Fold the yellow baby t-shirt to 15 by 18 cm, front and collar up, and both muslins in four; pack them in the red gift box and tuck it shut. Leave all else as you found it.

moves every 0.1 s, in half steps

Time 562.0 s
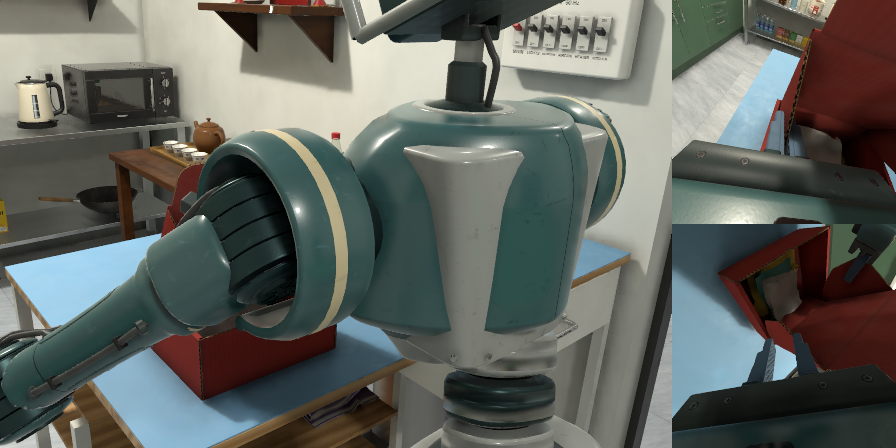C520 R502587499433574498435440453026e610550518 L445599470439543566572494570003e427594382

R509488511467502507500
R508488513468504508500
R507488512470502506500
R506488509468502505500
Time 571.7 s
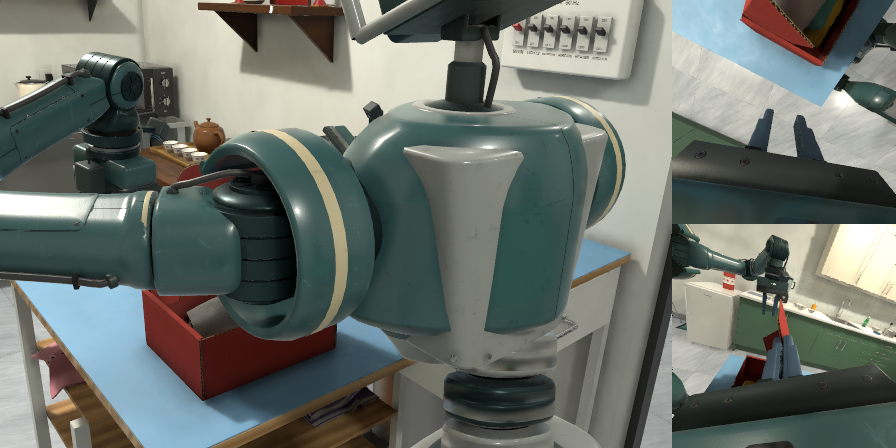C520 R488563499422500437445450567002e604561520 L434579441494600508577509437030e412546369

L498494496494530501500
L500494500496524499500
L500496500496518499500
L500500500497510501500
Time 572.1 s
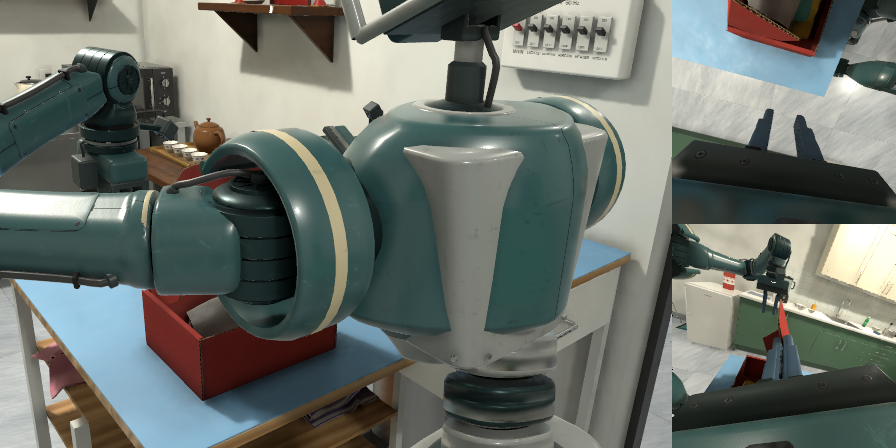C520 R488563499422500437445450567002e604561520 L434578440496600505564507423030e411546370

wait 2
L500500500
hold
R501502498503500502500
R503506495508500506500
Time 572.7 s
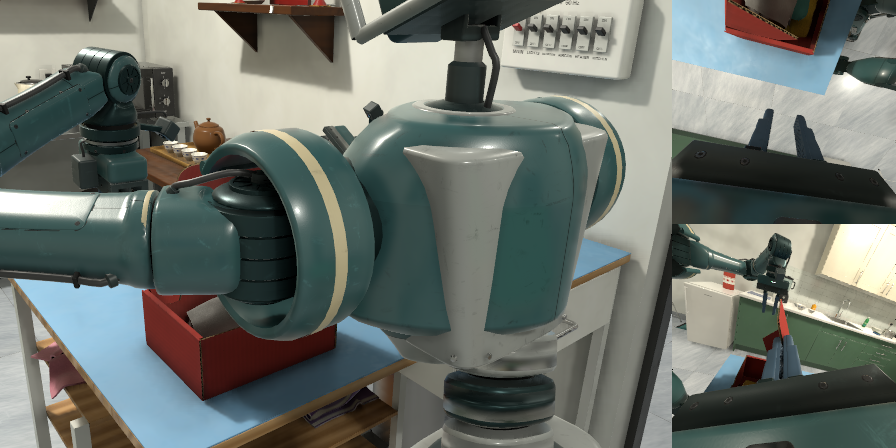C520 R488563499422500437446450567002e604561520 L434578440496600505563507422030e411546370

R507510490512500511500
R508512488517502514500
R509512489521502516500e511500495
R509514489521500516500
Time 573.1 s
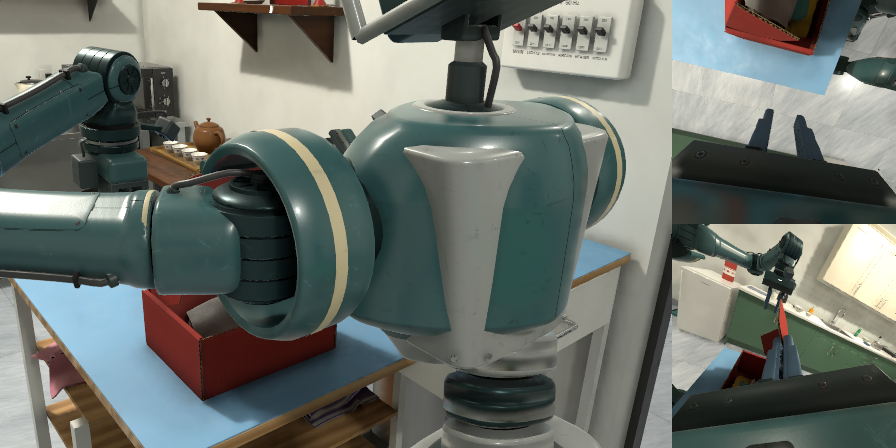C520 R490565497422500437451438561002e606562518 L434578440496600505563507423030e411546370

R509514489521500516500
R509514489521502516500
R508514491521502516500
R507516490522500517500
